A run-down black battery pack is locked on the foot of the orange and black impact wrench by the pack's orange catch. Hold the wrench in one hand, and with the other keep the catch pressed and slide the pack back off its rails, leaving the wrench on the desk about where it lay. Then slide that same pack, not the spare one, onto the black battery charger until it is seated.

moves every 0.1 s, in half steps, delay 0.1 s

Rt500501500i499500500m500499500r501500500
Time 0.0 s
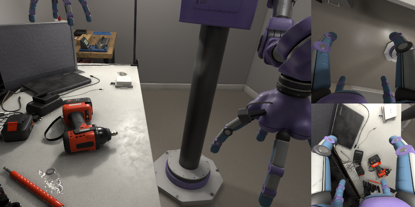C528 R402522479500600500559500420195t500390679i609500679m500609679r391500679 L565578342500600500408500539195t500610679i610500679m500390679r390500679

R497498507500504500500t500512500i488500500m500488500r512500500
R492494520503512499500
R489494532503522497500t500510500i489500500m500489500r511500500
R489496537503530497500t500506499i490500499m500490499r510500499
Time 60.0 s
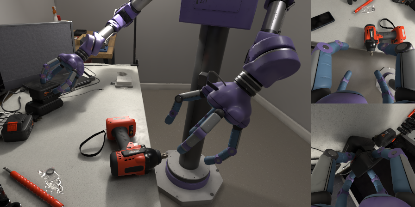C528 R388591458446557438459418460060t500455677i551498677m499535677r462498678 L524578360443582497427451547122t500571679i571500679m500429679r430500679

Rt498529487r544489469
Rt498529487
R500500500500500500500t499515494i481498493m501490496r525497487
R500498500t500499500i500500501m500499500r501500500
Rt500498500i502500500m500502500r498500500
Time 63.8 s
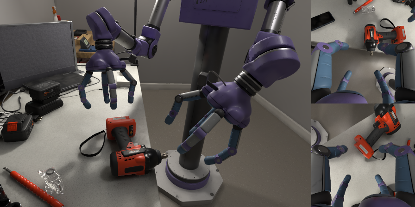C528 R463583413514594470407503464130t500425679i575500679m500574679r425500679 L524578360443582497427451547122t500571679i571500679m500429679r430500679

R537506468512506496500
R517504485506504500500
R509500493
hold
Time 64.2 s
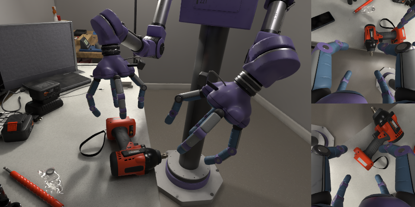C528 R471584407516596478405508469130t500425679i575500679m500574679r425500679 L524578360443582497427451547122t500571679i571500679m500429679r430500679

R500500500500500500500
hold
hold
R500516500497508501500
R503534499497518503500
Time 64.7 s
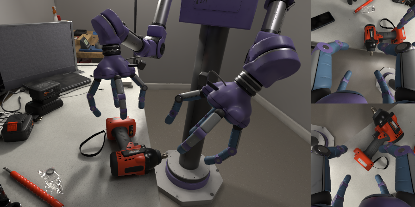C528 R471584407516596478405508469130t500425679i575500679m500574679r425500679 L524578360443582497427451547122t500571679i571500679m500429679r430500679

R506550496496520505500
R507558492496516505500t500506500i494500500m500494500r506500500
R506554490t500512500i488500500m500488500r512500500
R504540491t500512500i488500500r512500500
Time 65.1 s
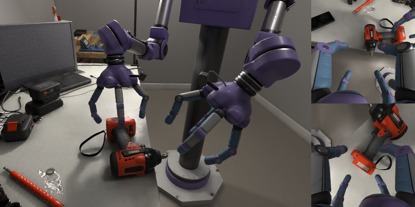C528 R472594406511596474402505480128t500426679i574500679m500574679r426500679 L524578360443582497427451547122t500571679i571500679m500429679r430500679

R502520494t500512500i488500500m500488500r512500500
R503508499t500511500i488500500m500488500r512500500
Rt500507500i493500500m500493500r507500500
Rt500508498i488500497m500486496r512500497
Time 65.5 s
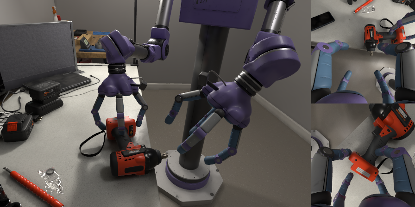C528 R472599405510596474402505481101t500441679i560500679m500561679r440500679 L524578360443582497427451547122t500571679i571500679m500429679r430500679

Rt500520493i472500491m500467489r527500491
Rt500533488i458500482m500451479r541500482
Rt500534488i465500486m501451479r534500485
R497500501t500540485i480500494m501445476r523500490
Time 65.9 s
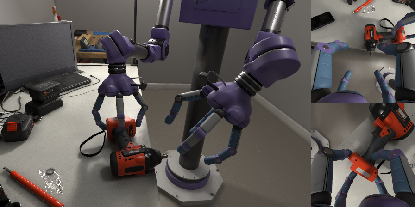C528 R473599405510596473402505481097t500442678i539500673m499559678r466500671 L524578360443582497427451547122t500571679i571500679m500429679r430500679

R490498504t500537487i486500495m501449479r509500498
R477498510t500534488i488500496m501452481r506500499
R458500519t500531490i491500497m500456484r502500500
R438500531502498501500t500528492i494501499m500460487r498500501
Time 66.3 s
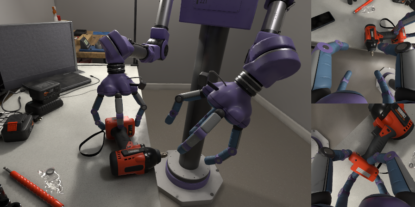C528 R471599405510596473402505481096t500443678i530500670m500558679r477500669 L524578360443582497427451547122t500571679i571500679m500429679r430500679

R422500537t500526493i497501500m498463488r495500502
R414500541502500501500t500525493i499501501m498466489r494499502
R411500544502500501500t500523494i500502501m498468490r494500502
R410500545502500501500t500522494i501502501m497470491r495500502
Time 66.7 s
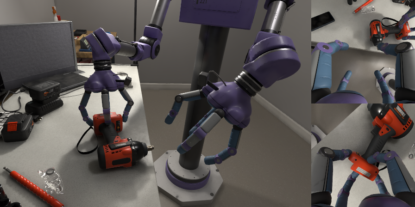C528 R457599412511596473403505478097t500442679i531499671m502558679r473500670 L524578360443582497427451547122t500571679i571500679m500429679r430500679

R411500544502500501500
R412500542502500501500t500523494i499502501m495470491r499500501
R417500540502500501500t500524493i497502500m495468490r502500499
R427498537502500501500
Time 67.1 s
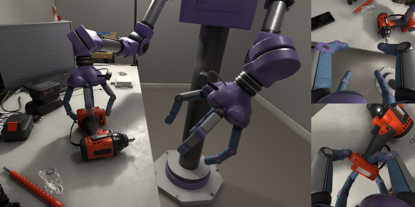C528 R440599420512596474403505476097t500442679i532499671m503558679r468500672 L524578360443582497427451547122t500571679i571500679m500429679r430500679

R446498527
R462498519t500518496i498501500m496475494
R479498509t500506499i499500500m499491498r499500500
Rt500499500i501500500m500501500r498500501
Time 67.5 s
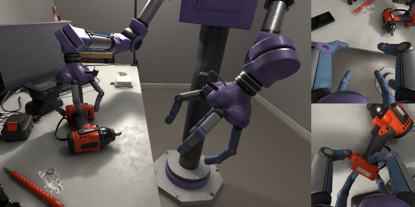C528 R429599426512596474404505474097t500442679i532499671m502558679r470500671 L524578360443582497427451547122t500571679i571500679m500429679r430500679

Rt500497500i503500500m500503500r496500501
Rt500496500i505501501m500505500r494500501
Rt500484499i533501505m498516499r469500505
R500500500500500500500t500478499i538501506m498517499r463500506
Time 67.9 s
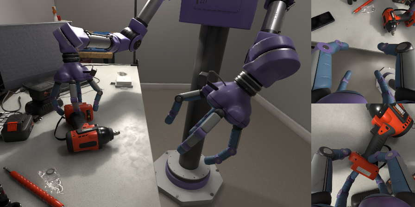C528 R428599427512596474403505475104t500438679i535499672m503561680r467500672 L524578360443582497427451547122t500571679i571500679m500429679r430500679

Rt500487499i533500505m498511499r466500505
Rt500499500r480500502
Ri507500501m499500500
Rr496500500
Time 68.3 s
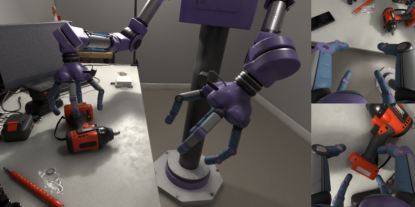C528 R428599427512596474403505475135t500421678i572500678m501575679r430500678 L524578360443582497427451547122t500571679i571500679m500429679r430500679

Rt500502500r498500500
R499496502
R500474511
R497448523
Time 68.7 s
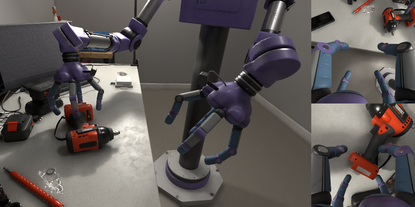C528 R428598427512596475403505475131t500425679i574500679m500575679r426500678 L524578360443582497427451547122t500571679i571500679m500429679r430500679

R495414535
R495394543
R496402542
R498428532
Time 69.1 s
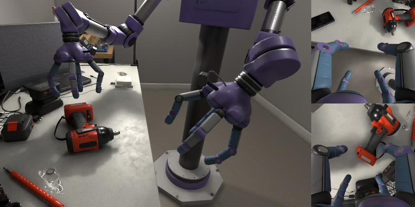C528 R427580435511596474403504475131t500425679i574500679m500575679r426500678 L524578360443582497427451547122t500571679i571500679m500429679r430500679

R500462515 L500502500
R500486504
hold
hold
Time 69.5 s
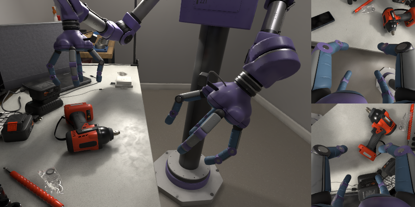C528 R427572438511596474403505475131t500425679i574500679m500575679r426500678 L524578360443582497427451547122t500571679i571500679m500429679r430500679

hold
hold
hold
hold
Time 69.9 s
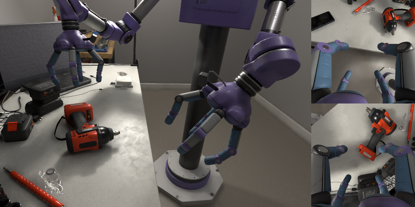C528 R427573437512596474403505475131t500425679i574500679m500575679r426500678 L524578360443582497427451547122t500571679i571500679m500429679r430500679

hold
hold
hold
hold
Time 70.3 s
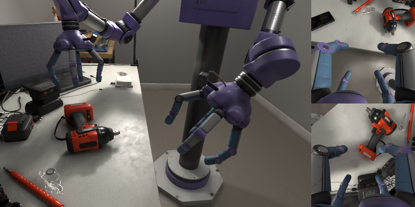C528 R427573437512596475403505475131t500425679i574500679m500575679r426500678 L524578360443582497427451547122t500571679i571500679m500429679r430500679

done
